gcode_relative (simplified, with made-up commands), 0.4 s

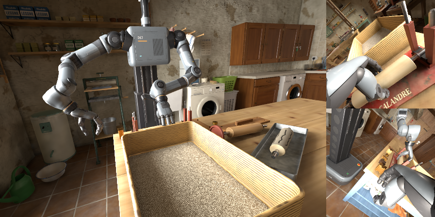R 387 -414 873, 1 1 -100, -3 100 1, 33, tips 16 22 123, 26 72 125, 6 71 125, -15 72 121. L 485 -72 855, -2 -1 -100, -100 0 2, 45, tips 17 -15 124, 26 -77 125, 6 -77 125, -15 -77 121. Base. Camera 1149 -296 1163, -91 31 -28, 34 94 -6

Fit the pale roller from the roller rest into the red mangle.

T1 G91 G1 X0.0 Y0.0 Z0.0 A0.0 B0.0 C0.0 S33.4
T2 G91 G1 X0.5 Y0.1 Z13.2 A0.0 B0.0 C0.0 S67.8
T2 M100 (thumb) -0.1 9.5 -0.5
T2 M100 (index) 1.3 -12.2 0.0
T2 M100 (middle) 0.0 -12.2 0.0
T2 M100 (ring) -1.3 -12.8 0.2
